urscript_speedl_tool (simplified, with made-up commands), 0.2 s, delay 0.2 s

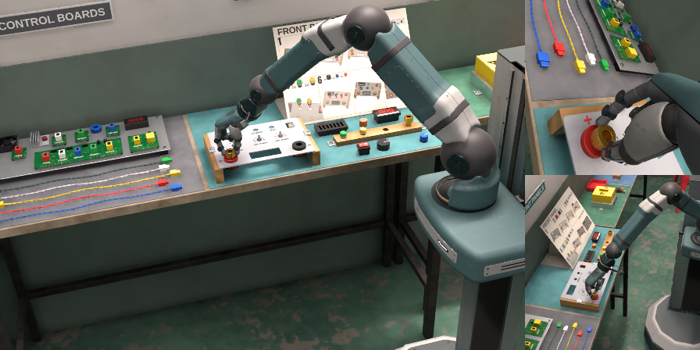R -150 1039 1663, -1 100 -1, -80 0 59, 2, tips 5 36 125, 28 62 125, 6 45 70. Base. Camera 1117, -4 56 83, 100 6 0

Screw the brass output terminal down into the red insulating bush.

speedl(in_tool([0.000, 0.000, 0.000, 0.00, 0.00, 0.00]), a=5)
rq_move(255)
set_thumb([0.012, 0.003, -0.005])
set_index([-0.011, 0.001, 0.001])
set_middle([0.000, 0.000, 0.000])
set_base([0.000, 0.000, 0.00])
